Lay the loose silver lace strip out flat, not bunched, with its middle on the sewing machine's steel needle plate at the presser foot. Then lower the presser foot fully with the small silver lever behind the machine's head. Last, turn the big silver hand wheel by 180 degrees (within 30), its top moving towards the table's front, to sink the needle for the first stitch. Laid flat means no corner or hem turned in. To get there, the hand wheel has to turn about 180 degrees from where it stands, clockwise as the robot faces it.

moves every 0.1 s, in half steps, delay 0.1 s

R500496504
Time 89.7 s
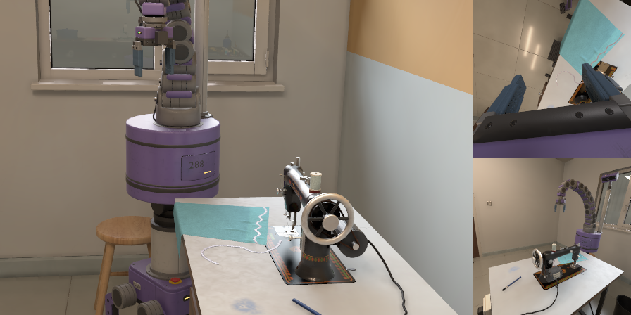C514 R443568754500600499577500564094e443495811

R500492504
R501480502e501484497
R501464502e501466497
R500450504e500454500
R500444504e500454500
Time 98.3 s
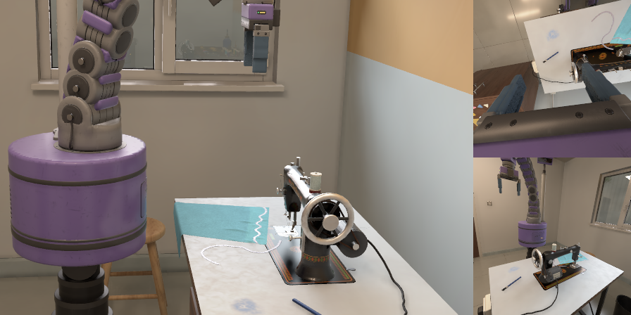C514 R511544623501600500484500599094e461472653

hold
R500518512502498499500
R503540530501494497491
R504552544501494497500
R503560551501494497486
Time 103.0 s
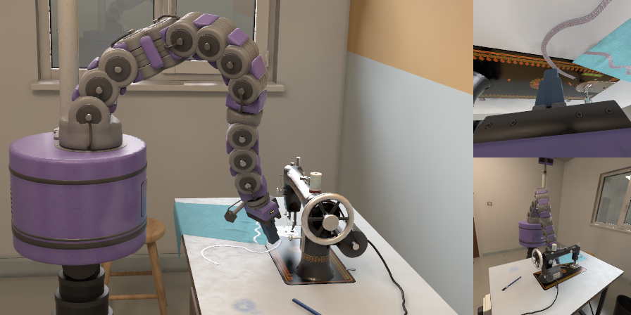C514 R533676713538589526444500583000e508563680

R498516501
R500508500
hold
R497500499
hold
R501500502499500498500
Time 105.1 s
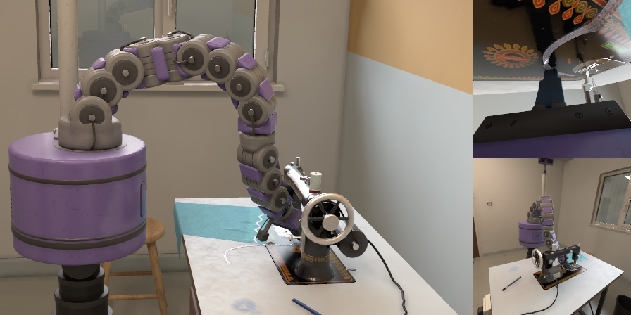C514 R554678732546570555423500564000e516576687

R499498507502486499500
R493486499500492500500
R483472491498496501500
R458466471493494504500
R434468456489490509500
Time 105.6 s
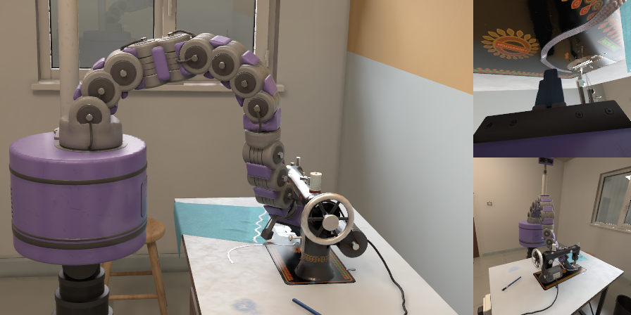C514 R548673729540572557418501557000e516571683

R421476453485488511500
R428482458487490510500
R453490473490492508500
hold
R496498500e497500495
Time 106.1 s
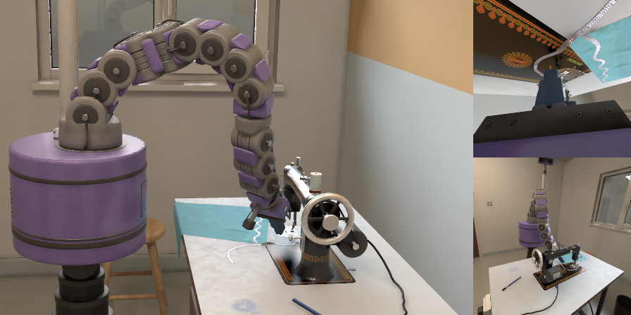C514 R537670722532579553414500551000e512563675

Re499502494
hold
hold
R498502501502512499500
R499508503503524498500
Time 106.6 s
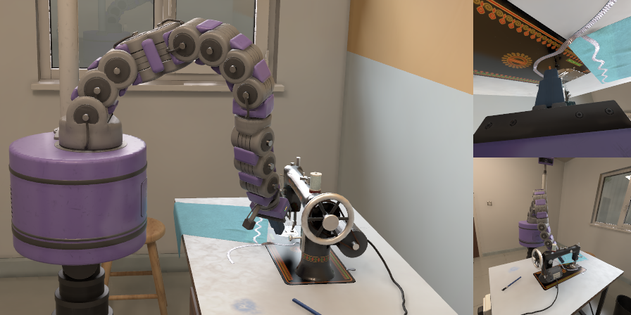C514 R537671722535578552417500556000e510564674

R497512506503530498500
R496516505503530496500
R497520502501522497500
R497522499502514499500
R500522500
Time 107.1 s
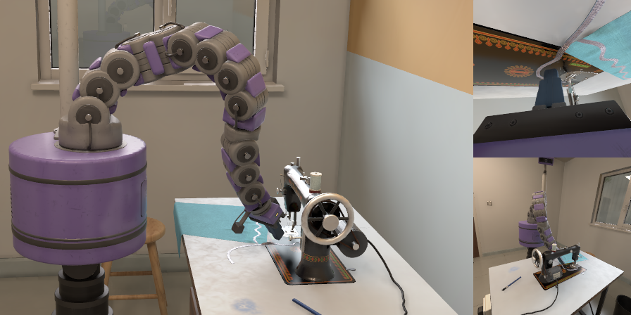C514 R536676723545577545430499571000e507571675

R500518500499502498500
R500508500
hold
R500500500
hold
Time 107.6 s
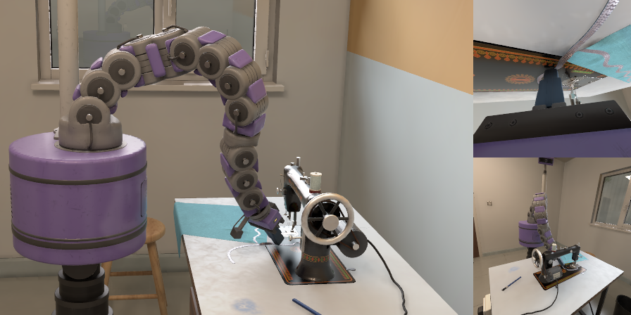C514 R537678723546577544431500572000e508574676

hold
hold
R498498501
hold
R498500501
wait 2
R510500510503496498500
R524500519507490496500
R532500524506488494500
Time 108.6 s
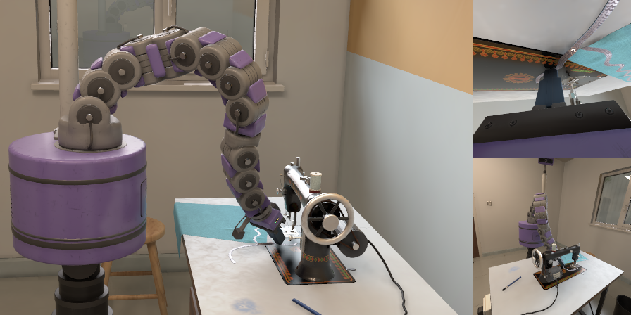C514 R539678725546575548428500570000e509574677

R533500527508486493500
R501498502500500500500
hold
hold
R497498499
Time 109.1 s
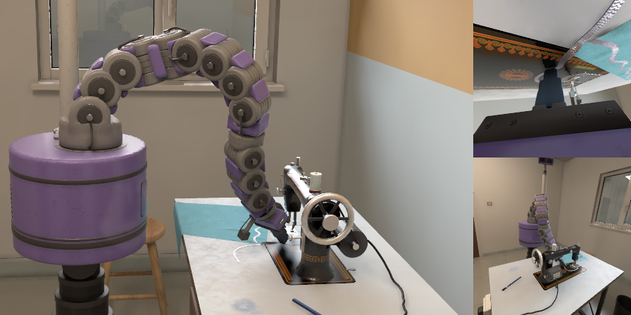C514 R540678725545574549427499569000e510574678

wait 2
R501492502
R506488503499498498500
R510492506499496498500
R508500507
R505504504
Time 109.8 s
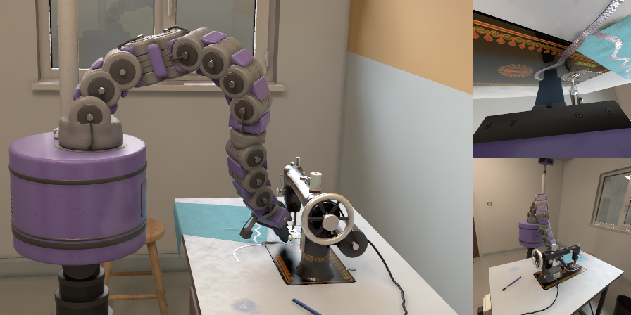C514 R542677726545574549426500567000e511573679

R500506500
hold
hold
hold
R506502506502496499500
R513500516505492497500
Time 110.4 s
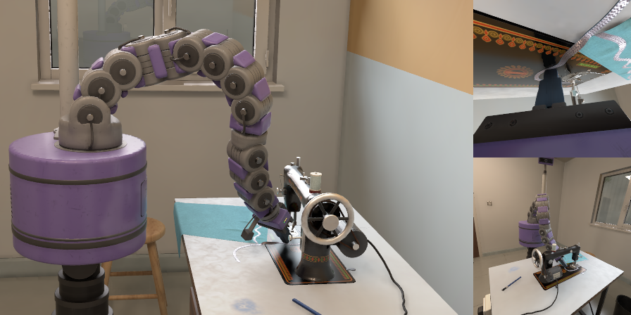C514 R543678727545574550426500567000e511574680

R519500522506488494500
R520500523506486494500
R516500525505486497500
R516500528505486497500
R511500533503484498500
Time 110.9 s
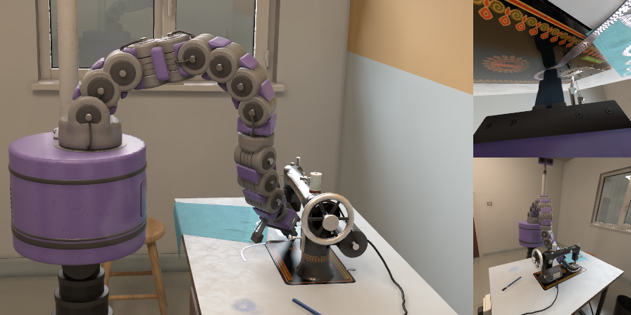C514 R548678733541569560418500557000e516576685

R506500531502484499500
R502500524502488499500
R501496513502492499500
R496486500
R487474489498500501500
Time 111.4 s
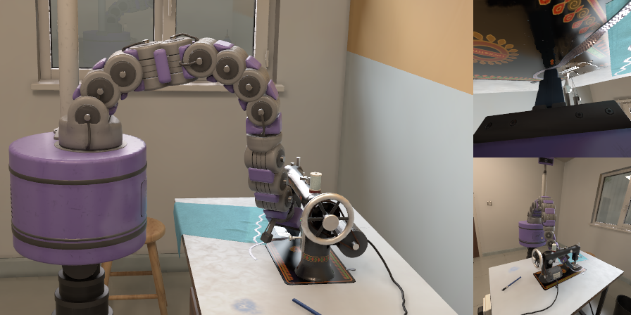C514 R550677738535568564413500548000e518576688

R466468471491504505500
R444468458486508508500
R432474456483508510500
R432484460483508510500
R458490478490504506500e481480478
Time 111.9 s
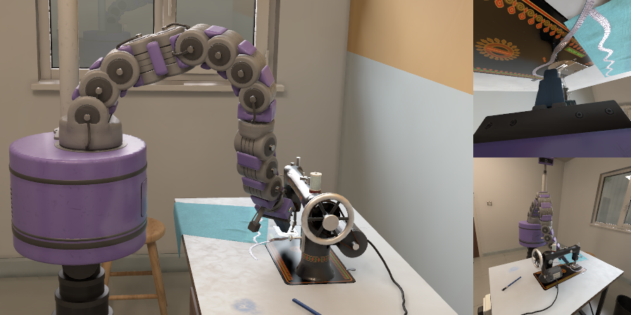C514 R538671730535576555415500553000e512564681

R480498493496500505500
hold
hold
R500512509503508498500
R502526515505516497500
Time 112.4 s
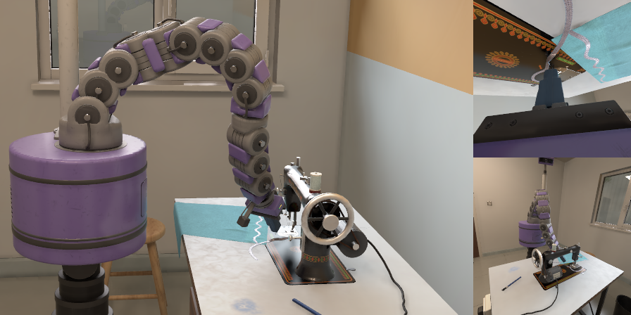C514 R534671728535578552417500556000e511565680

R501530513503514498500
R499524507
R499516503501502497500
R498512501
hold
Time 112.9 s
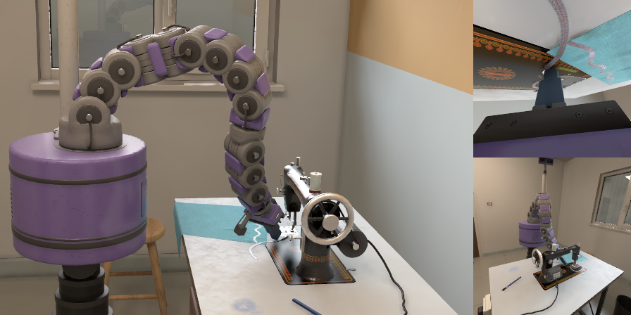C514 R535678730540576551421500561000e511573683

hold
hold
R500500509502498499500
R504500519502494499500
R505500525502492499500
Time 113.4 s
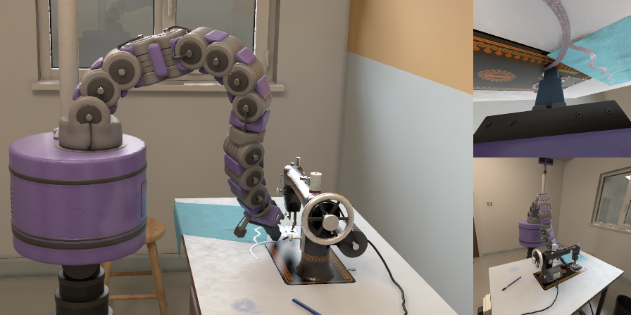C514 R536678732539576552420500560000e512573685

R504500528503492498500
R502500529505492497500
R500500530503492498500
R498500529503492498500
R497500527503494498500
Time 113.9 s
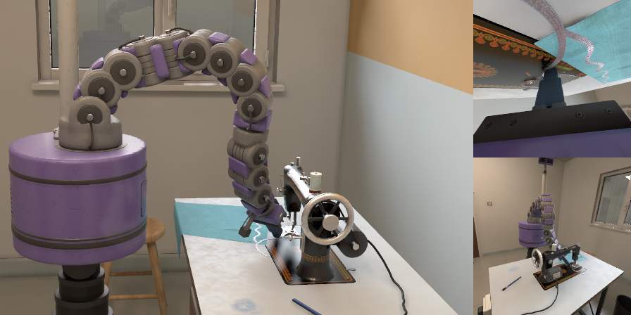C514 R536678739537573557416500554000e513574691

R499498519503496498500
R500494512
R497482499
R493468488498502501500
R486462471490508506500
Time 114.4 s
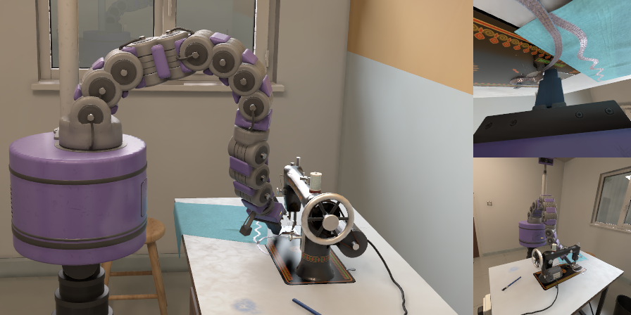C514 R536675742536572559415500553000e513571691

R479464462484516511500
R470468459481520515500
R468472459479522516500
R467472461478524519500
R467474466481526520500
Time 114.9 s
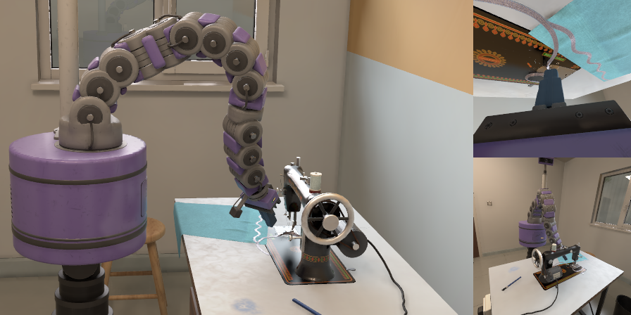C514 R528667731535586539426499567000e508555693

R474474471482524517500
R477478476484522513500
R483488486490514508500
hold
hold
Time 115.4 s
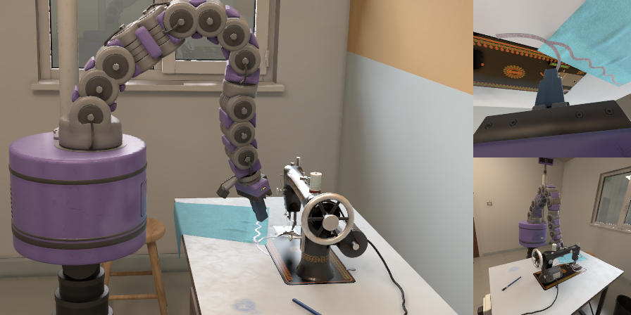C514 R524663726531592525437500578000e505547702

R523508487504500495500
R547520478510500490500
R558528472513500486500
R552524473513500486500
R532512480506500490500
